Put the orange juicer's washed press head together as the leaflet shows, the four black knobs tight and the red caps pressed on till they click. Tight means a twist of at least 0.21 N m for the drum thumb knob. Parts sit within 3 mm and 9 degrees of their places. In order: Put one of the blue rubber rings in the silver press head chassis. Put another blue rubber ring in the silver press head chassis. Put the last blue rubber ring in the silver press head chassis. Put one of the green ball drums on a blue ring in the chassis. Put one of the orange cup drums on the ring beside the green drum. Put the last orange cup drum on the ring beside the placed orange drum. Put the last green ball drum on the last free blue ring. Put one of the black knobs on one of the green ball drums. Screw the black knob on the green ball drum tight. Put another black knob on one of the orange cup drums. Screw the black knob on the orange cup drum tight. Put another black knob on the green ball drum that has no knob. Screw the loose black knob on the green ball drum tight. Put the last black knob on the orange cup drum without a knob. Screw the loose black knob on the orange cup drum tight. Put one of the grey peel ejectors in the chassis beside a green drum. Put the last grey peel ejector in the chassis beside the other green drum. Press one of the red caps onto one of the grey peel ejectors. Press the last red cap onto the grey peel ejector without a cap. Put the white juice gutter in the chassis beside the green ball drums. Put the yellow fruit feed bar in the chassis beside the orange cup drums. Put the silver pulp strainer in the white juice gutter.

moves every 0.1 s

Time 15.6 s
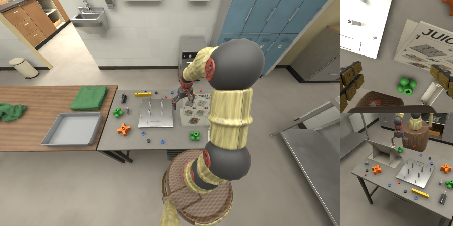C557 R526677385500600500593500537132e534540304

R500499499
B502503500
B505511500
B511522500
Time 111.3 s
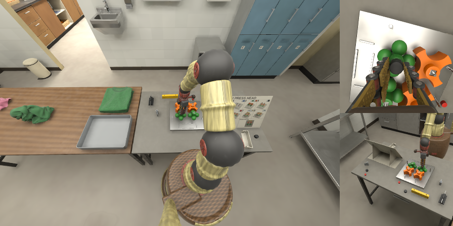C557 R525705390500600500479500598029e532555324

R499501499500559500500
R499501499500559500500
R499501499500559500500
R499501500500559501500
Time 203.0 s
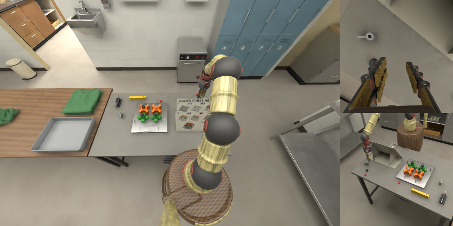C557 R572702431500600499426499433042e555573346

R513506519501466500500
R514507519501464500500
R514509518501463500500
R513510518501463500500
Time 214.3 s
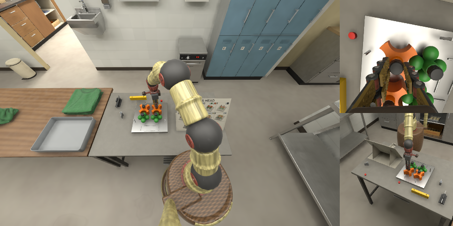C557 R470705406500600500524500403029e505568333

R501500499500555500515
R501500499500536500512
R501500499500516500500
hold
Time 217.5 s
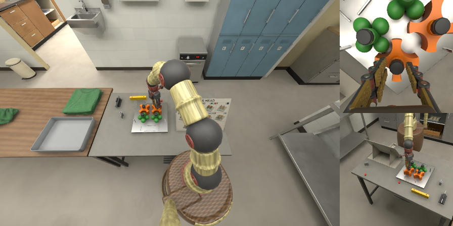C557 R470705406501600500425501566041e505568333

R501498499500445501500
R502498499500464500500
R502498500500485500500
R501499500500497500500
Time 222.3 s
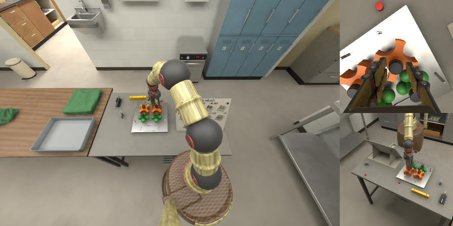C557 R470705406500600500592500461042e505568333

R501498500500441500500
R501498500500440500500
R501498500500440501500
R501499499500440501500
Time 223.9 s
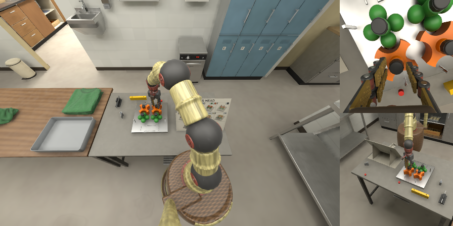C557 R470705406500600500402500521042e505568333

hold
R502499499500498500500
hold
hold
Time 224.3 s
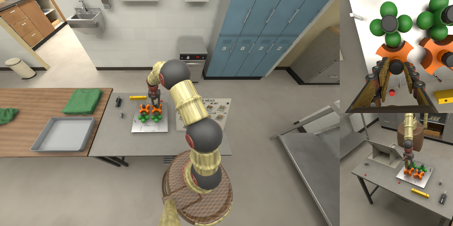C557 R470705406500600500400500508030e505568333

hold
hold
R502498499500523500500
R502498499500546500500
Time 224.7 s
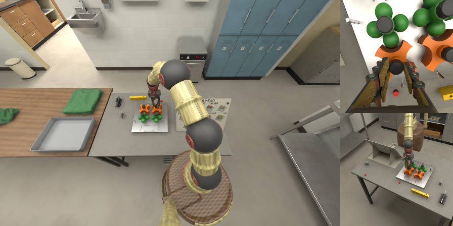C557 R470705406500600500402500518030e505568333

R502498499500559500500
R502498499500560500500
R502498499500561500500
R502498499500561500500
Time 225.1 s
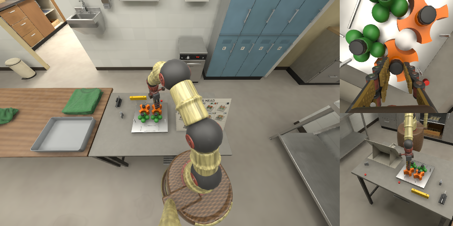C557 R470705406500600500446500584030e506568333

R502498499500561500500
R502498499500561500500
R502498499500561500500
R502498499499560500500
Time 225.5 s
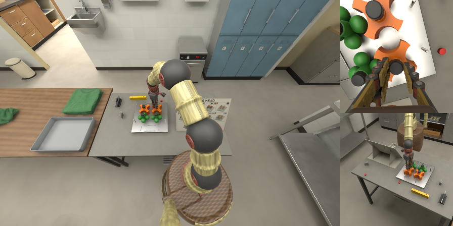C557 R470705406500600501527500596030e505568333

R502498499499560500500
R502498499499561500500
R502498499500561500500
R501498499500561500500
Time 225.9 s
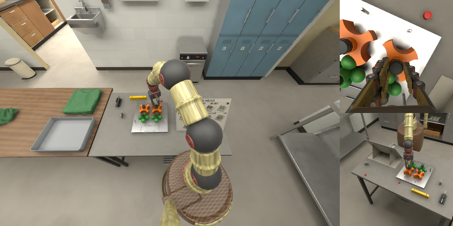C557 R470705406500600500594500535030e505568333

R501498499500560500500
R501498499500560500500
R501498499500560500500
R501497499500560500500
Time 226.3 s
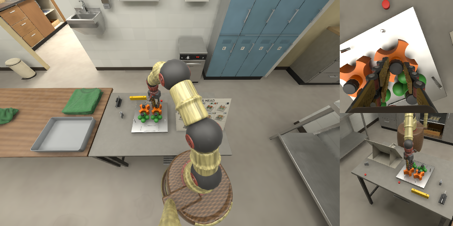C557 R470705406500600500588500453030e505568333

R501497499500560500500
R501497499500560500500
R501497500500560500500
R501497500500560500500
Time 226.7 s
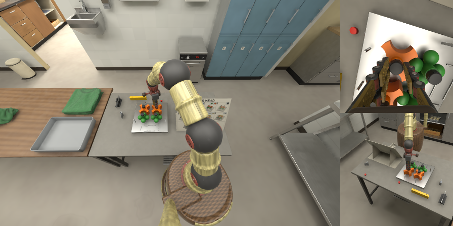C557 R470705406500600500534500406030e505568333

R501497500500560500500
R501497500500556501515
R502497500500536501512
R502497500500515500500
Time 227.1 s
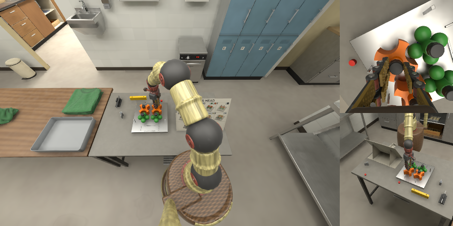C557 R470705406500600500464500407030e505568333

hold
hold
hold
hold
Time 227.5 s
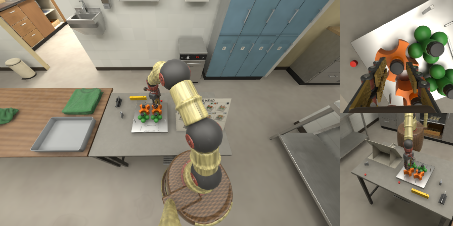C557 R470705406500600500461500408042e505568333

hold
R501499499500496500500
R501499499500477500500
R501498499500455500500
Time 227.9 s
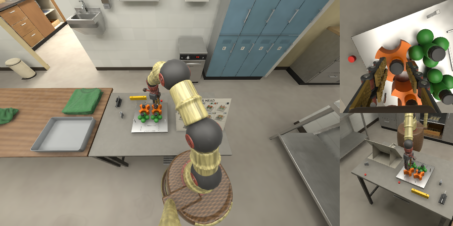C557 R470705406501600500481500402042e505568333

R501498499500443501500
R501498499500441501500
R502499499500440500500
R501498499500440500500
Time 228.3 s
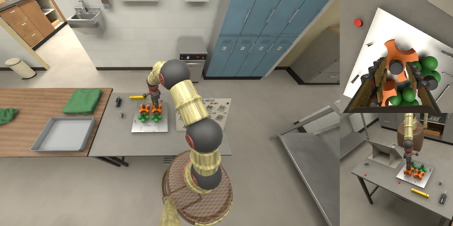C557 R470705406500600500560500420042e505568333

R501498499500440500500
R501498500500440500500
R502499500500440500500
R501499500500441501500
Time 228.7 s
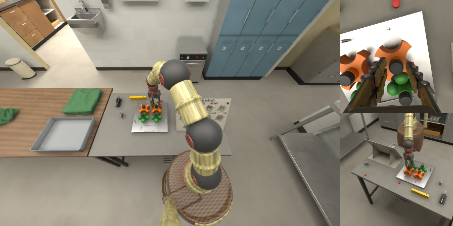C557 R470705406500600500600500491042e505568333

R501498499500441501500
R502498499500440500500
R502498499501440500500
R501498499500440500500
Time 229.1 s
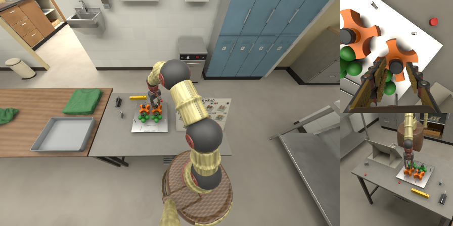C557 R470705406500600500573500568042e505568333

R501498499500440500500
R501498500500440500500
R501499500500441500500
R501498500500441501500
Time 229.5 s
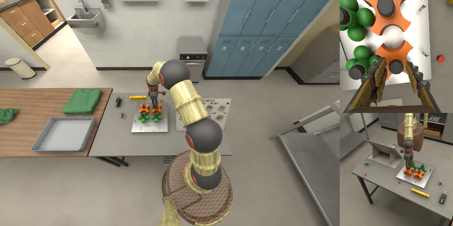C557 R470705406501600500499500600042e505568333

R501498499500440501500
R502498499501440501500
R502499499501440500500
R501499499500440500479
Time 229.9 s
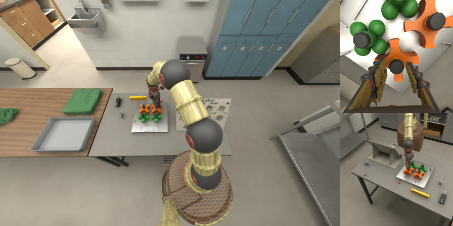C557 R470705406500600500425500566042e505568333

R501498499500440500500
R501498500500444500500
R502498499500464500500
R501498499500485500500
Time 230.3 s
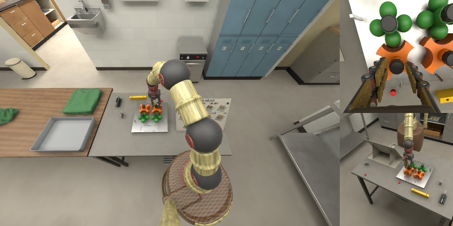C557 R470705406501600500400501508038e505568333

hold
hold
hold
hold
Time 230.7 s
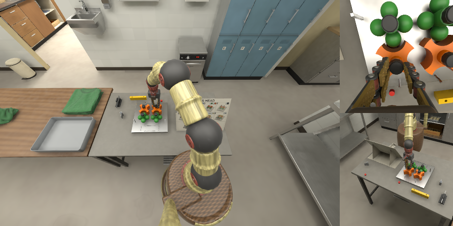C557 R470705406501600500400501507030e505568333

hold
R502498499500524501500
R502498499500547500500
R502498499500559500500
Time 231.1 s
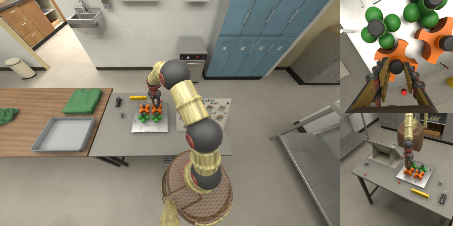C557 R470705406500600500407500538030e505568333

R502498499500559500500
R502498499500560500500
R501498499500560500500
R501498499499560500500
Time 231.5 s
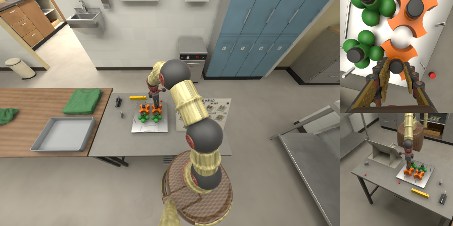C557 R470705406500600501475499597029e505568333

R501498499499560500500
R501498499499560500500
R500498499500560500500
R500498500500560500500
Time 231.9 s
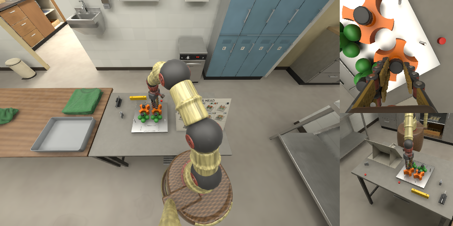C557 R470705406500600500547500588029e505568333

R501498500500560500500
R501498500500560501500
R501498500500560501500
R501498500500560500500
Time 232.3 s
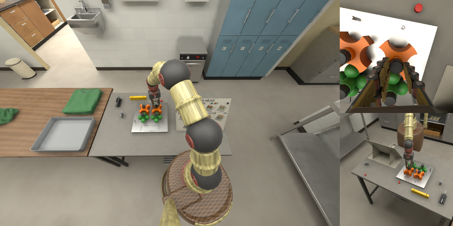C557 R470705406500600500599500514029e505568333

R501498501500560500500
R501498501500560500500
R502498501501559500500
R502498500501559500500
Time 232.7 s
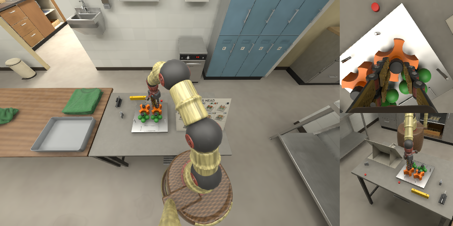C557 R470705406500600500583500444029e505568334

R502498500500560500500
R502498500500560500500
R503498500500561500500
R503498500500561500500
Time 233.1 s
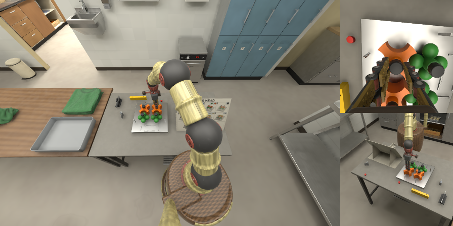C557 R470705406500600499504499400030e505568333

R501498500501557500500
R502498500501538499500
hold
hold
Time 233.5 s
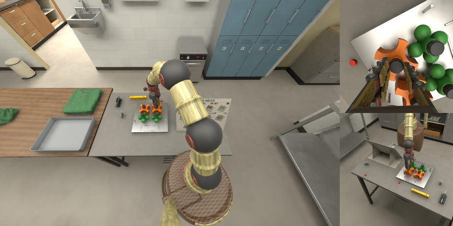C557 R470705406500600500462500407029e506568333

hold
R503498498500501500514
R503498498500501500512
hold
hold
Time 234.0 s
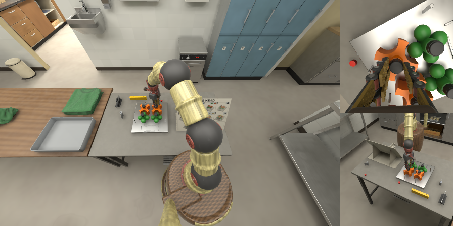C557 R470705406500600500461500408030e506568333

hold
R501499500
hold
hold
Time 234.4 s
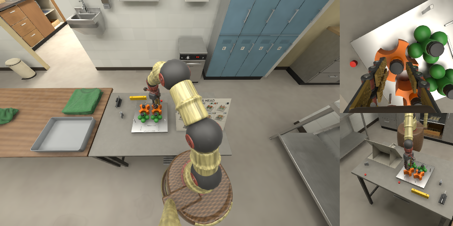C557 R470705406500600500461500408041e505568333

hold
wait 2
R501490499
R502482499500499500500
R508474501500497500500
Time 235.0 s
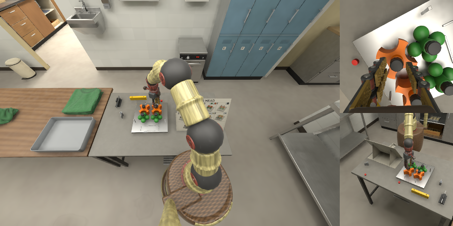C557 R470701406500600500462500407041e506566332

R519474502500495500500
R534478506500493500500
R547486508500491500500
R555493510499490500500
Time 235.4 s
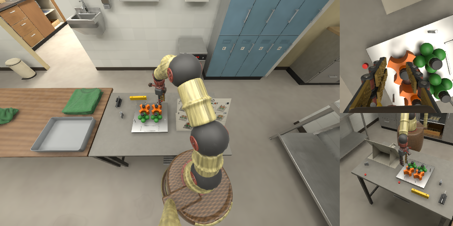C557 R485694409500600501472501404041e513561330

R557497510499490500500
R557499509500490500500
R557499509501490500500
R557498510500490499500
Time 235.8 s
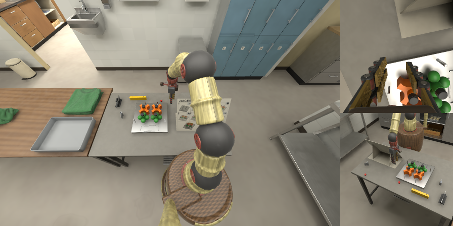C557 R507694413499600500486500401041e523560331

R557499510500490499500
R557499510500490499500
R557499509500490499500
R557498510501490499500
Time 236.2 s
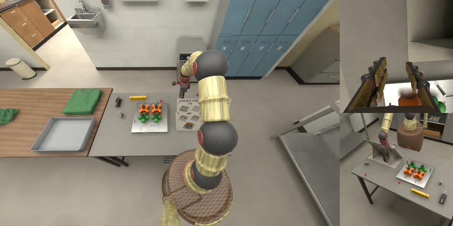C557 R530694417499600499500499400041e533560333

R556498510501490499500
R556498509500490499500
R556499509500490499500
R556499510500490499500
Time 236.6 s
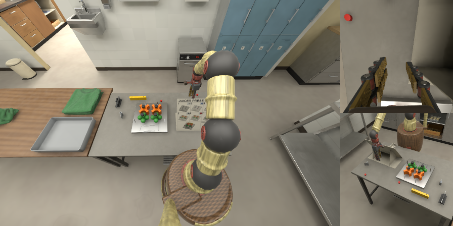C557 R550694421499600500513500401041e544562336

R556499509501490499500
R555498509501490499500
R555498509501490500500
R555500509500490499500
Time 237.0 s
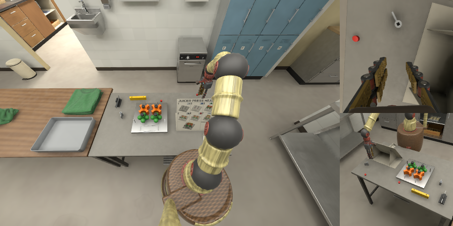C557 R575694425499600500528500404041e554566339

R554504509500490499500
R547515508500491499500
R539525506501491499500
R526535503501491499500
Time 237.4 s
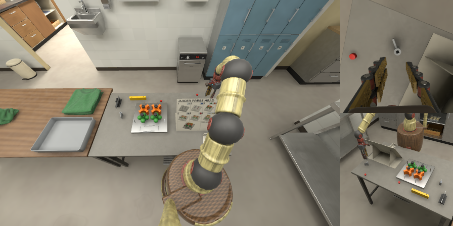C557 R594702428499600499541500409041e564574344

R514537501501492499500
R504531499500494499500
R500521498
R499508499501498499500
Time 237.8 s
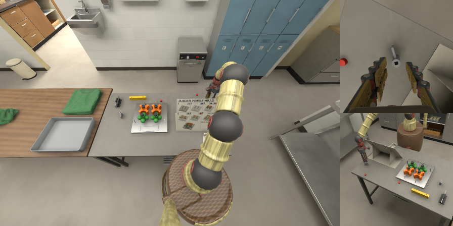C557 R596714428500600499548499412041e567582348

hold
R499498499501500500500
hold
hold
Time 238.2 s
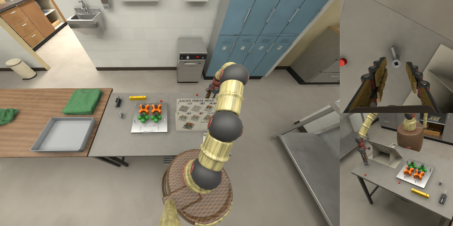C557 R596714429500600500548500412041e567583348

R499505498
R498511498
R497517497
R498517499500500500469
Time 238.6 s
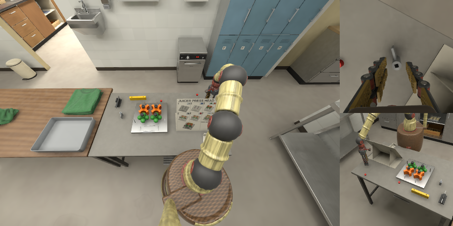C557 R595720429500600500548500412041e568585349

R499516498
R500511498
R500505498
hold
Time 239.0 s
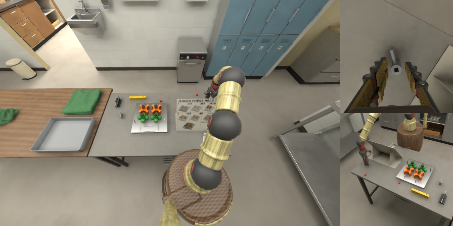C557 R595724428500600499548500412034e568588351

hold
hold
hold
hold
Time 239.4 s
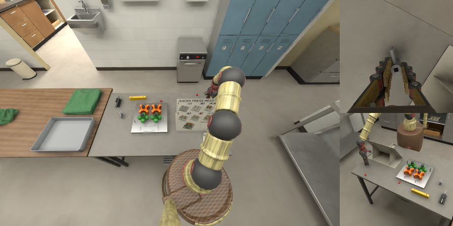C557 R595724428500600500548500412020e568588351

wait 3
R498497498
hold
R498497498
hold
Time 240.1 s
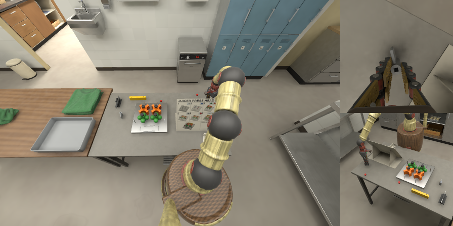C557 R595724428500600500548500412019e568588351

hold
hold
R500489499501499500500
R499479499501496500500
R498463499500489500500
